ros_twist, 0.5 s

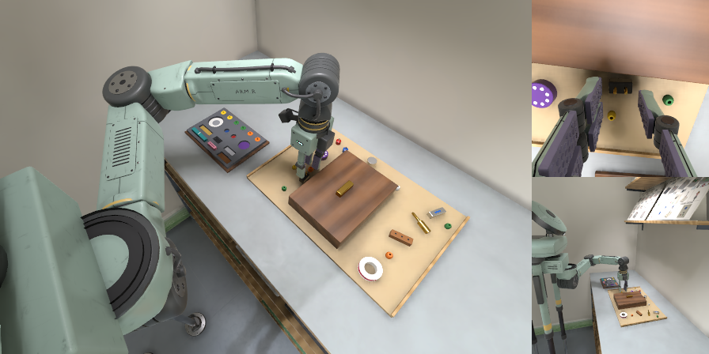R 636 92 68, 1 0 -100, -98 -21 -1, 35. Base. Camera 330 -181 587, 32 48 -81, 81 -59 -3

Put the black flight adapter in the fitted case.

twist: {linear: {x: 0.002, y: 0.001, z: -0.037}, angular: {x: 0.01, y: 0.02, z: 0.00}}
gripper: {position: 0.035}
cmd_vel: {linear: {x: 0.000, y: 0.000}, angular: {z: 0.000}}
